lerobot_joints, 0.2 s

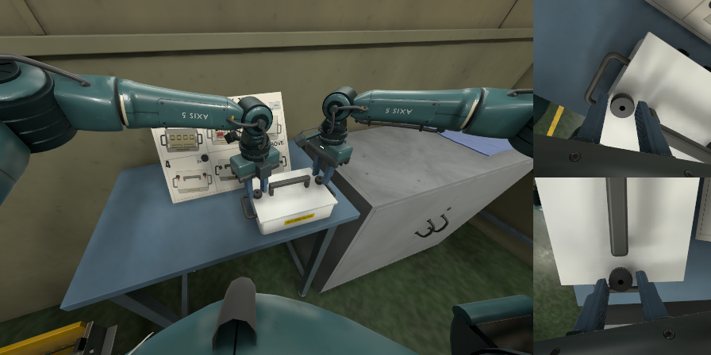R joints 107 44 -109 95 -79 82 -62, 490 -218 101, 0 0 -100, 93 36 0, 33. L joints 108 7 -109 85 -70 76 100, 454 -25 98, 0 0 -100, 46 -89 0, 33. Torso joints 410. Base. Head -7 41. Camera 113 -10 446, 75 -9 -66, -12 -99 0
{"right_j1.pos": 106.7, "right_j2.pos": 43.6, "right_j3.pos": -108.7, "right_j4.pos": 95.2, "right_j5.pos": -78.6, "right_j6.pos": 82.0, "right_j7.pos": -62.4, "right_grip.pos": 30, "left_j1.pos": 108.0, "left_j2.pos": 6.8, "left_j3.pos": -109.3, "left_j4.pos": 84.6, "left_j5.pos": -70.0, "left_j6.pos": 75.7, "left_j7.pos": 99.7, "left_grip.pos": 30, "t1.pos": 409.9, "forward.pos": 0.0, "left.pos": 0.0, "turn_left.pos": 0.0, "pan.pos": -6.9, "tilt.pos": 41.3}

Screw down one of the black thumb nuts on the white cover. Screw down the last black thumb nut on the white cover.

{"right_j1.pos": 104.9, "right_j2.pos": 43.9, "right_j3.pos": -106.6, "right_j4.pos": 95.1, "right_j5.pos": -79.9, "right_j6.pos": 83.0, "right_j7.pos": -87.7, "right_grip.pos": 30, "left_j1.pos": 109.7, "left_j2.pos": 6.1, "left_j3.pos": -111.8, "left_j4.pos": 84.9, "left_j5.pos": -68.3, "left_j6.pos": 73.5, "left_j7.pos": 125.4, "left_grip.pos": 30, "t1.pos": 409.9, "forward.pos": 0.2, "left.pos": 0.0, "turn_left.pos": 0.0, "pan.pos": -7.1, "tilt.pos": 41.3}
